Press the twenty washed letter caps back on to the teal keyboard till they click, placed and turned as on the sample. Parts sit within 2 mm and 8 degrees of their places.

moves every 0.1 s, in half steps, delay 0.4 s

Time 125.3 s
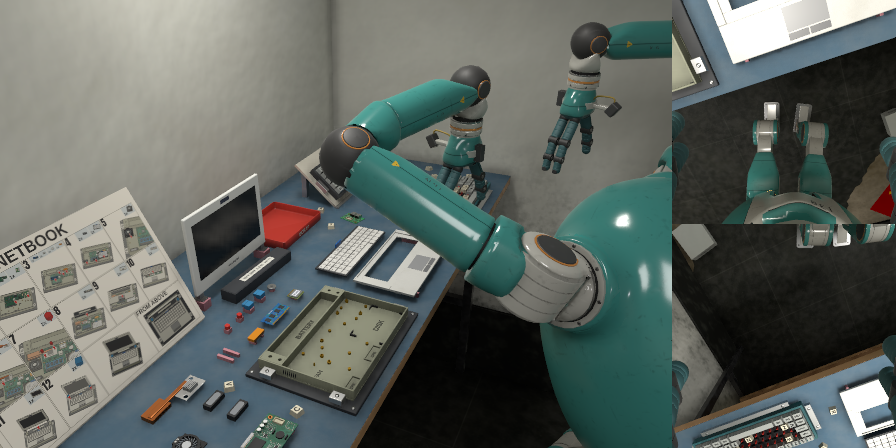C527 R624609540500600500426500433126t500425646i512574647m488574647e699557543 L562622508500600501574499567126t500575645i512426647m488426647e506577459

hold
R500502500 L500498500
Re500492500 L500490500e498508508
Re500484500 L500482500e498508512
Re500476500 L500478500e500500510
Re500470498 L500472500e501492506
R500502500e501462496 L502466498502500502500e503482505
Re499456496 L500462498e506476501
Re497452493 L500460500e506472499
Re496448491 L500462500e507470497
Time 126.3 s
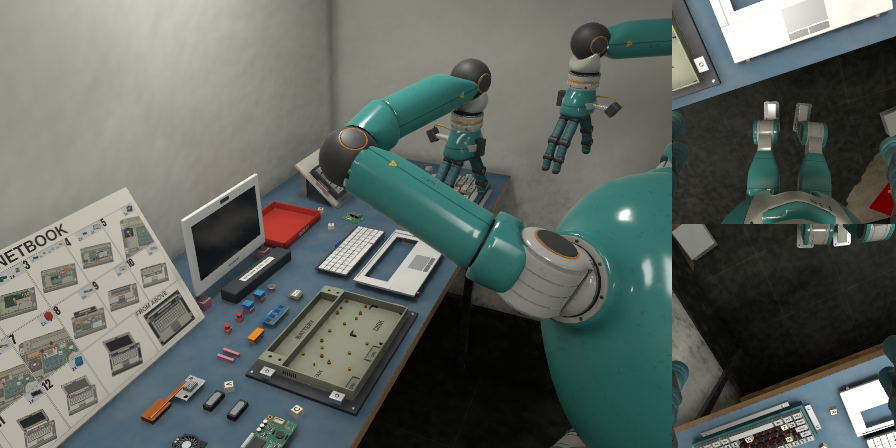C527 R624609540500600500426500433126t500425646i512574647m488574647e699554543 L562618508500600501574499567126t500575645i512426647m488426647e506578460

Re494448489 L500462500e507470495
Re492448488 L500464500e507472493
R500500498e490452488 L500472500e507476493
R500498498e492458488 L500476500e507482495
R500498500e494470491 L498484500e505490497
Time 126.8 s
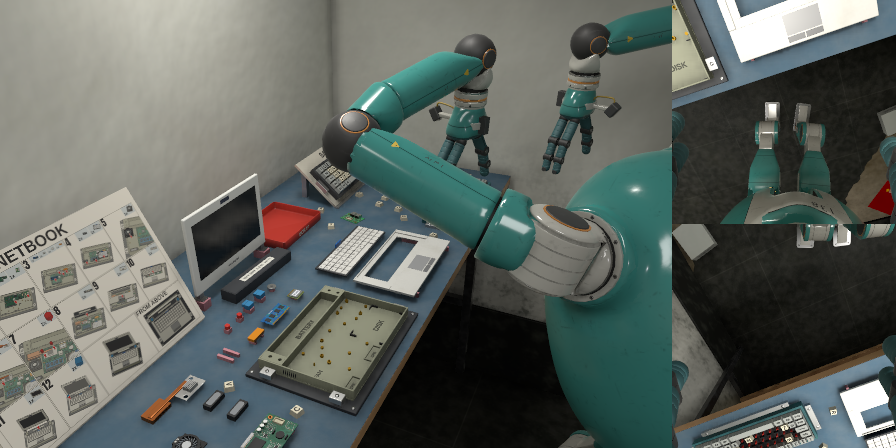C527 R624609540501600500425500433126t500425646i512574647m488574647e698539540 L562606508499600501574499567126t500575645i512426647m488426647e508569460

Re497480493 L500492502498500500500e504498499
R500498500 L500500502e502504502
Le500506502
hold
hold
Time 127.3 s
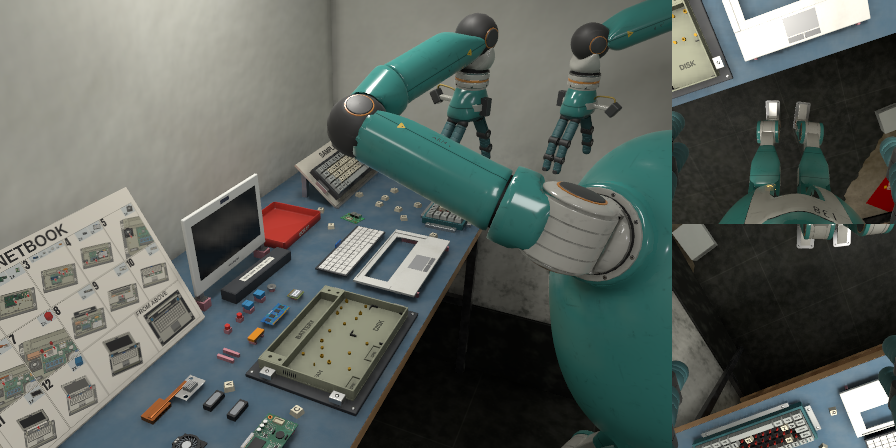C527 R624609540501600500426501433126t500425646i512574647m488574647e695529537 L562600508500600501574500567126t500575645i512426647m488426647e510565459

L500498500500500500500 B501501500
L500498500 B503506502
B507512505
B510519507
B514525509
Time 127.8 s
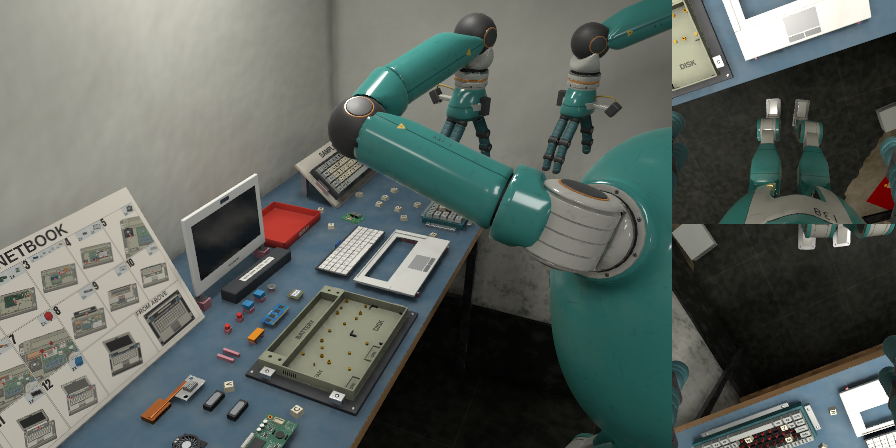C527 R624609540501600500426500433126t500425646i512574647m488574647e695528537 L562600508500600501574500567126t500575645i512426647m488426647e510566460

B516529510
B518532511
B519533512
B519534513
B518533512
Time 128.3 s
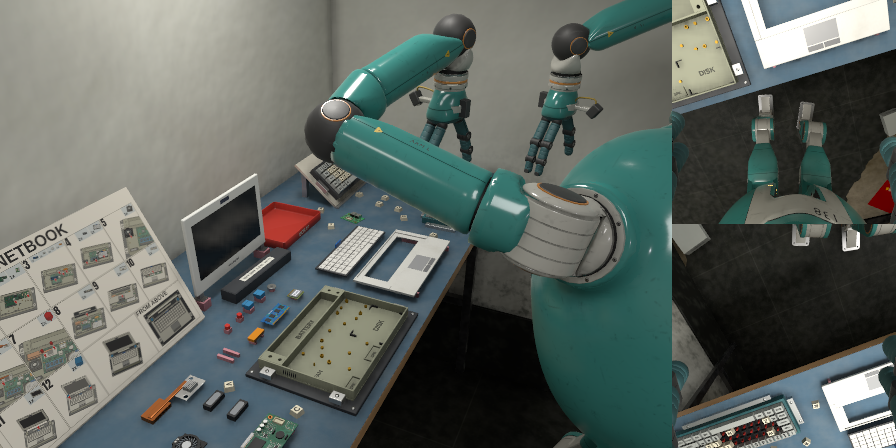C527 R612609537500600500427500432126t500425646i512574647m488574647e685528536 L550600504500600500573500569126t500575645i512426647m488426647e501566455

B517530511
B515526510
B512522508
B508516506
B505509503
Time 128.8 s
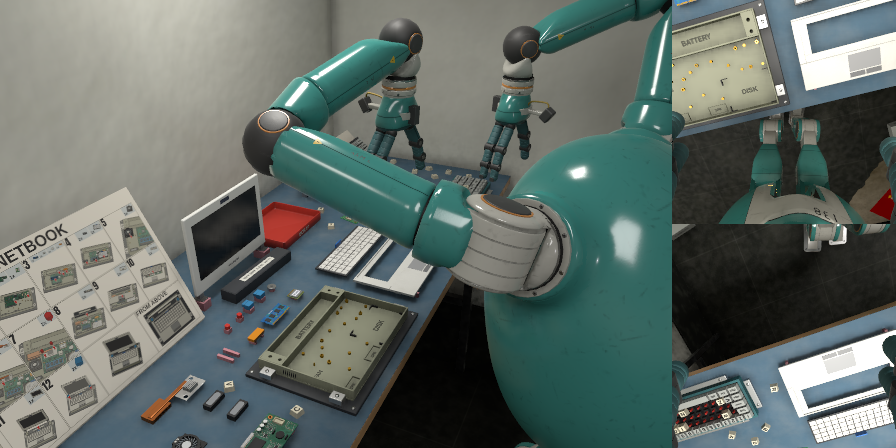C527 R587609531501600500430501428126t500425646i512574647m488574647e661528534 L527600495500600500570500572126t500575645i512426647m488426647e480566444

hold
hold
hold
hold
hold
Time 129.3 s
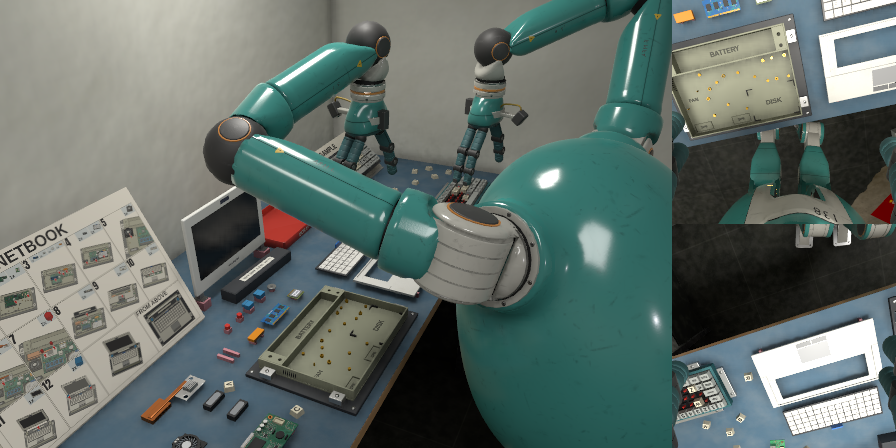C527 R575609528501600500432501427126t500425646i512574647m488574647e646528532 L515600490500600501568499573126t500575645i512426647m488426647e468566437

hold
hold
L489506492500498500500t500498500i500502500m500502500e494490480
L475512481500494500500t500490500i500510500m500510500e486484458
L465518470500492500500t500488500i500512500m500512500e483478442
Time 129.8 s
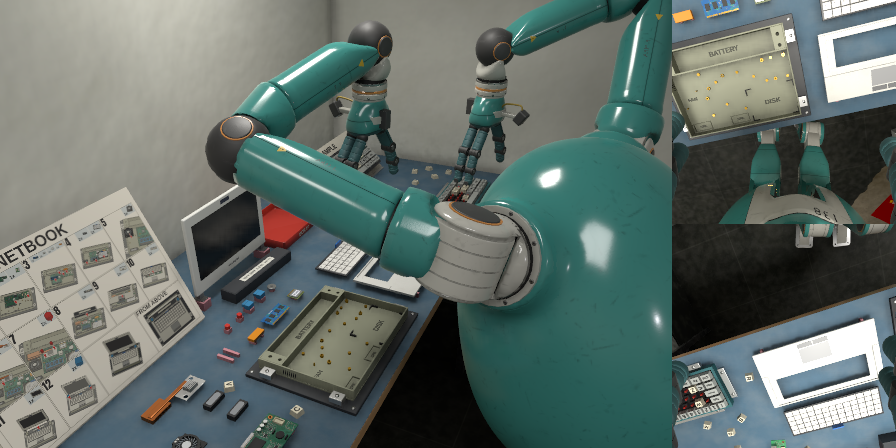C527 R575609528501600500432501427126t500425646i512574647m488574647e647528532 L516600491500600500568500573126t500575645i512426647m488426647e469566437

L456522465500490500500t500489500i500511500m500511500e481488435
L447526459500488500500t500492500i500511500m500511500e477504430
L442532454500486500500t500494500i500511500m500511500
L437534450500486500500t500495500i500511500m500511500
L433534448500484500500t500494500i500511500m500511500
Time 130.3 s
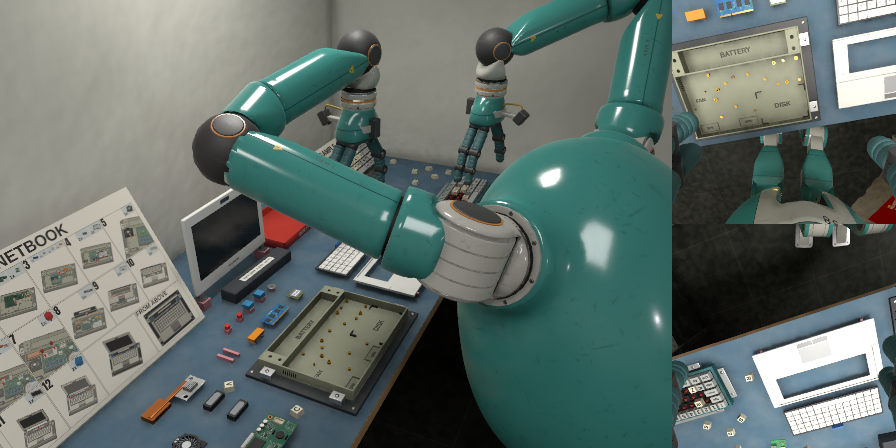C527 R575609528500600500432500427126t500425646i512574647m488574647e646528532 L510603486500600500564500576111t500565646i512437647m488437647e466563430

L432534445500484500500t500493500i500511500m500511500
L432534445500484500500t500492500i500511500m500511500
L431536447498484500500t500491500i500512500m500512500
L431536447498486500500t500491500i500512500m500512500
L431536447500486500500t500491500i500512500m500512500
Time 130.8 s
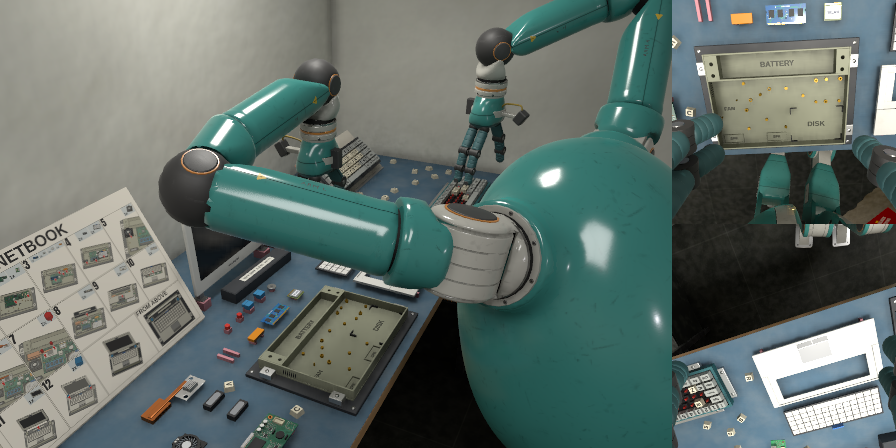C527 R575609528500600500432500427126t500425646i512574647m488574647e647528532 L491613471500600501552499585082t500554646i512455647m488455647e460568404

L432534445500484502500t500492500i500512500m500512500
L433534446500484502500t500489500i500512500m500512500
L431534447500484500500t500488500i500506500m500506500
L431536447500484500500t500488499i500505499m500505499
L431536447500484502500t500487499
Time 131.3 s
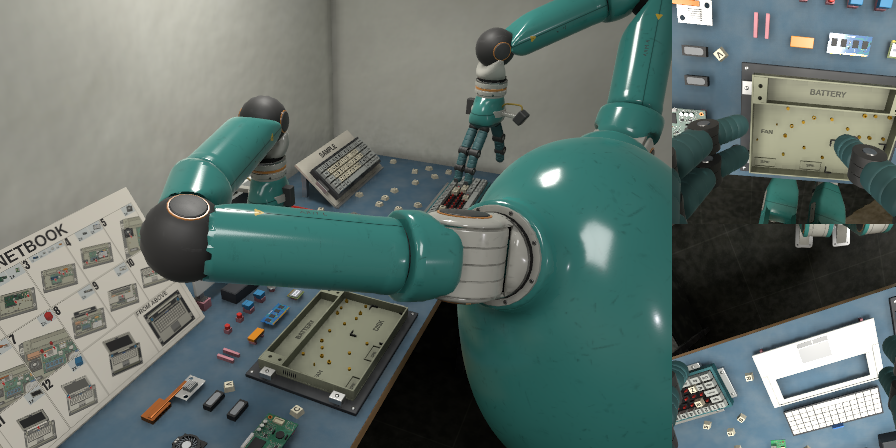C527 R575609528500600500432500427126t500425646i512574647m488574647e647528532 L471623457500600500539500592052t500541646i512472647m488472647e462572382

L432536445500484502500t500494498i500507498m500507498
L432536445500484500500t500498500i500501500m500501500
L431534447500486500500t500496499i500502500m500502500
L431534447500486500500t500488497i500507498m500507498
L433536448500484502500t500500501i500500501m500500501
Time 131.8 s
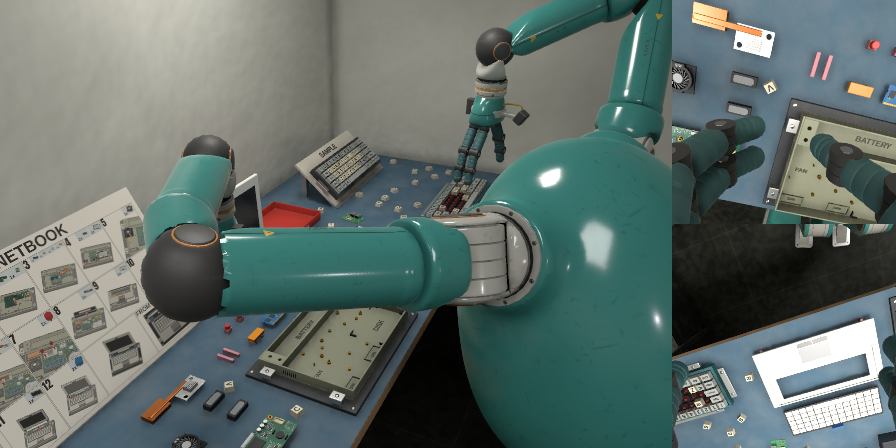C527 R575609528500600500432500427126t500425646i512574647m488574647e647528532 L454631444500600500526500597028t500525645i512480646m488480646e466573370

L433538446500484502500t500495499i500503499m500503499
L432536445500484502500t500504502i500495501m500495501
L431536447500484500500i500496501m500496501
L433538450500484500500
L435540450500486502500
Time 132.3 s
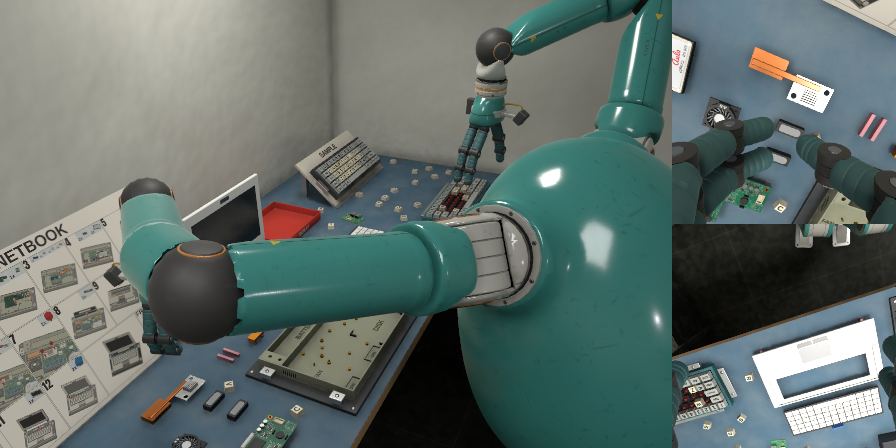C527 R575609528500600500432500427126t500425646i512574647m488574647e646528532 L433643427500600500510500600017t500519644i512484646m488484646e470574362

L440540453500486502500
L447540459500486502500e492516511
L456540465500488502500e491514513
L464536474500490502500
L478532485500492500500
